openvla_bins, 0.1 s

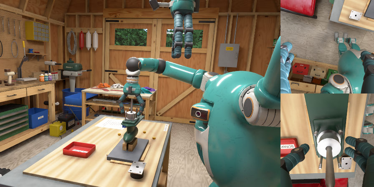R -47 91 1018, -6 99 16, 97 10 -22, 69, tips 0 -44 145, 12 42 147, -12 42 146. L 99 -107 532, -5 98 17, 4 -17 98, 126, tips 0 75 145, 12 -74 147, -12 -74 147. Base. Camera 485, 5 -98 -17

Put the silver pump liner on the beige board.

128 128 128 128 128 128 141 128 128 128 128 128 128 128 128 128 128 128 128 128 128 128 255 128 128 128 128 128 128 128 128 128 128 128 128
